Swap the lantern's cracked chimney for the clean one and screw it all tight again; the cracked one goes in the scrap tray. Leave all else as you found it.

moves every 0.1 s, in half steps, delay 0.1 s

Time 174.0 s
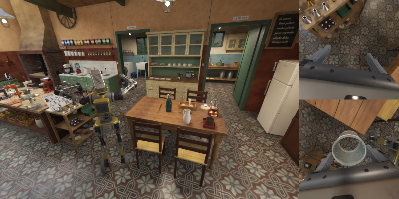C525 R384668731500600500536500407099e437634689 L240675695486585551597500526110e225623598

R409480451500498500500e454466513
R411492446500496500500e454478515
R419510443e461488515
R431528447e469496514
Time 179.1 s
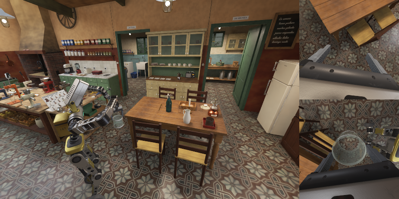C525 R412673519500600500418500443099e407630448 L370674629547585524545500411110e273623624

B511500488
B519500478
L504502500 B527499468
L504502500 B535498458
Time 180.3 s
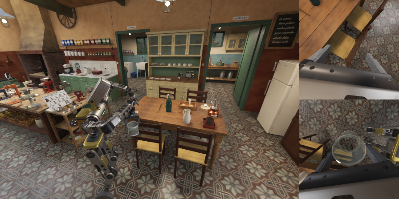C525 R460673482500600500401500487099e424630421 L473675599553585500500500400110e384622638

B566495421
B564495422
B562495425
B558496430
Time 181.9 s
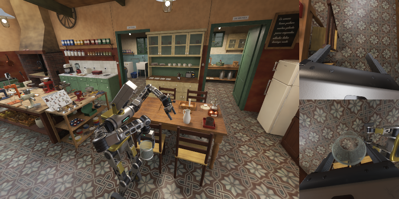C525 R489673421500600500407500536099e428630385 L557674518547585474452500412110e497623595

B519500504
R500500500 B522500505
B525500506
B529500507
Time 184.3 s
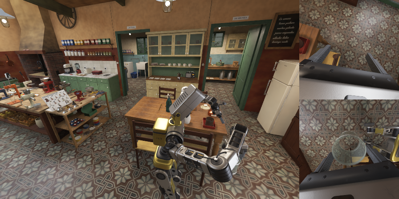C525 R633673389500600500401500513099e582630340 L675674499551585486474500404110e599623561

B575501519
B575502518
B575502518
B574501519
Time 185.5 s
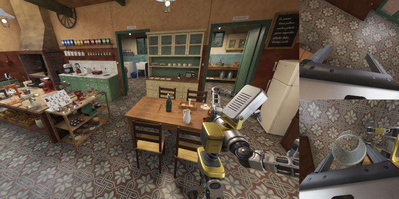C525 R736673388499600500400499496099e694630331 L760675504553585495490500400110e675623552

B562501515
B559501515
B557501514
B554501514
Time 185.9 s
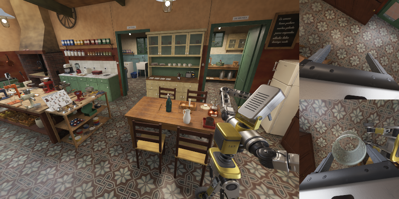C525 R764673391500600500400499492099e725630332 L783675507553585497495500400110e696623551

B551501513
B548500512
B545500511
B542500511
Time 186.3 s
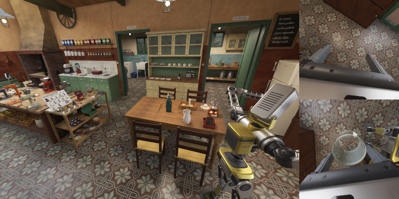C525 R787673394500600500401499488099e750630334 L802675511553585499498500400110e713623552

B539501510
B535501509
B531500507
B527500506
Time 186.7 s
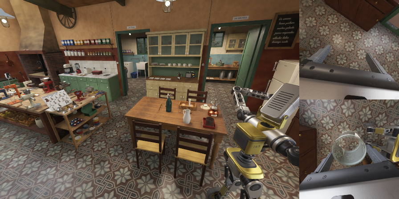C525 R804673397499600500401499485099e769630336 L815675514553585500501500400110e725623553

B524500506
B520500505
B516500504
B512500503
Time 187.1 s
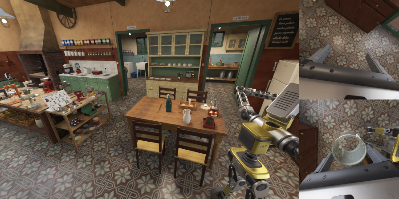C525 R814673399499600500401499484099e779630337 L823675516553585501503500400110e732623553

B508500502
hold
B503500503
B507500508
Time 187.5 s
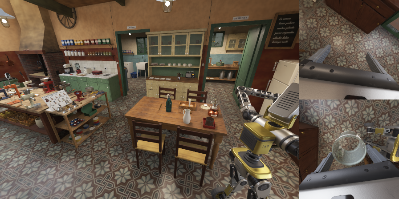C525 R816673399500600500401500483099e782630337 L825674517553585502503500400110e734623553

B514500516
B521500524
L501502502 B528501531
B534501538
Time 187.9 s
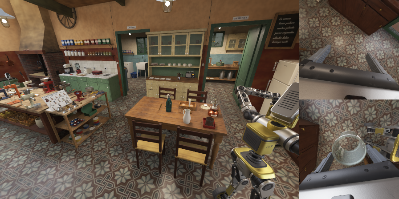C525 R827673407500600500403500477099e797630343 L827674525553585505510500401110e734623555

B541502546
R503500503 B546502552
L501502504 B551503558
B555503563
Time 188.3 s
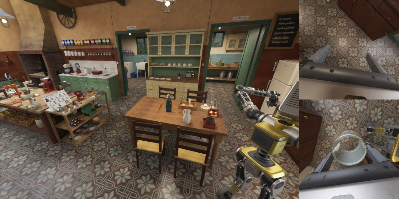C525 R849673428500600500408500462099e830630360 L831675544551585513525500403110e734623560

R499498503 B560504568
B563504572
B566505575
B568505578
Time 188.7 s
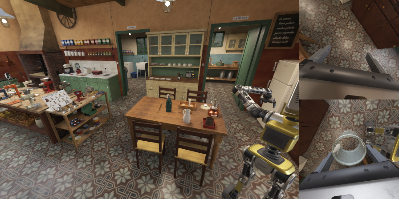C525 R874673462500600500418499443099e870630391 L831675571547585524546500411110e733623565

L498500501 B570505580
B571505581
B572505581
B571506581
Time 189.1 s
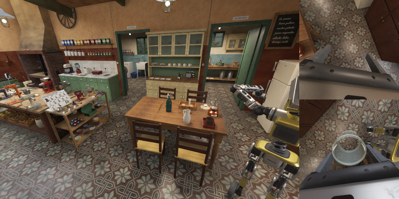C525 R893673506500600499435499424099e906630436 L824674601540585535566500425110e731623571

B570506580
B568505578
B565504575
B562504571
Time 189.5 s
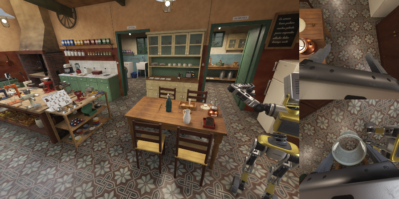C525 R900673552500600499455499411099e930630487 L811675628530585543582500443110e727623577

R499498498502500499500 B559504567
B555503562
B550503557
B545502551
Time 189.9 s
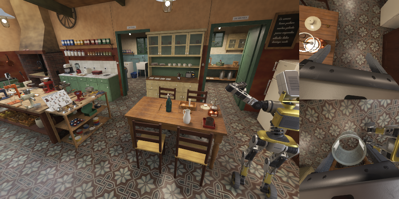C525 R898673589500600500473500404099e939630531 L795675647521585548592500460110e723623580

B539501544
L500498500 B533501537
L502498499 B526501531
B520501523
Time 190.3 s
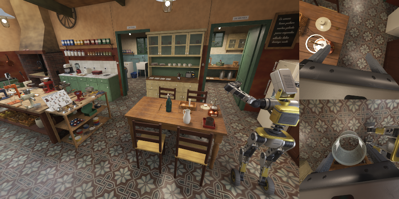C525 R893673612500600500484500401099e941630559 L784675657515585551596500471110e721623582

B513500515
R502498495 L502498499 B506500507
hold
L501498497
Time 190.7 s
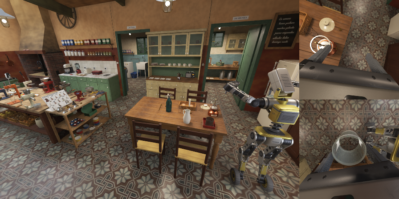C525 R892673616500600500487500401099e941630565 L782674659514585551597500474110e720623583

R498498501 L499500498
hold
hold
hold
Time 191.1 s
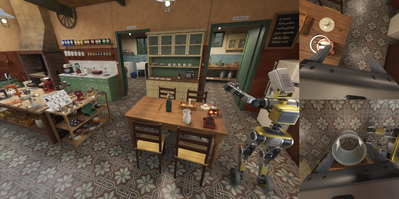C525 R892673616500600500487500401099e941630565 L782674659514585551597500474110e720623583

hold
B503500504
B511500514
B521501527
B531501540
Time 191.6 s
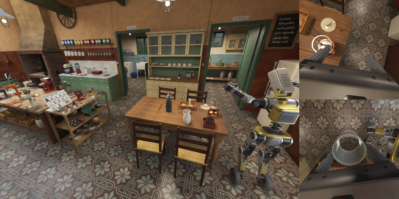C525 R889673623500600501491501400099e941630574 L777674661512585552598500478110e719623582

R498500505 L497504503 B540502550
B547502559
L498500501 B552503566
L498500501 B556504572
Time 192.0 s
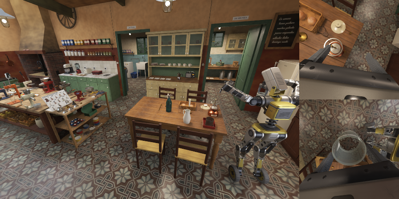C525 R875673652500600500509500400099e934630612 L758674669503585553600500495110e714623582

B559504575
B559504575
R498498501 B557504573
L499500498 B554504570
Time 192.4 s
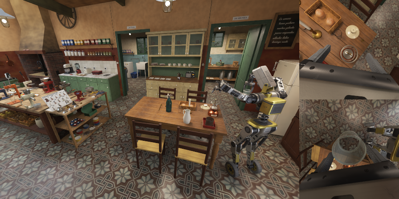C525 R849673685500600500531500405099e915630660 L731674675491585552598500518110e708623580

B550503564
B543502555
B535502545
R503498497 B526501534
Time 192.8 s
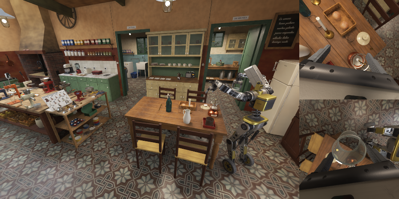C525 R824673705500600500547500412099e894630692 L710675675482585550594500535110e704623577

L502498499 B517500522
B507500510
R506498498 L504498500 B501500507
B499500514
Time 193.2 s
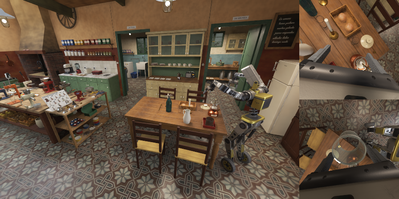C525 R818673709500600500551500414099e888630699 L705675674479585549592500539110e704623576

B500500526
L497502499 B501500537
R496498500 B501500547
R497498499 B500500556
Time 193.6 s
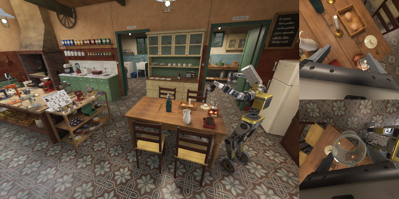C525 R806673707500600500560500420099e877630705 L698675661474585546587500549110e707623563

L499498496 B500500564
B500500570
B501500574
B501500577
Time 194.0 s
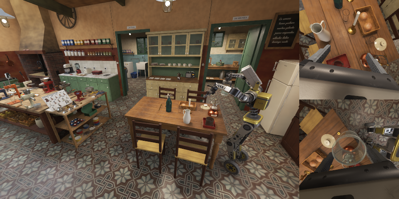C525 R784673701500600500575500434099e854630714 L687674633465585540575500566110e717623539

B500500578
R499498498 B500500576
B500500574
B500500570
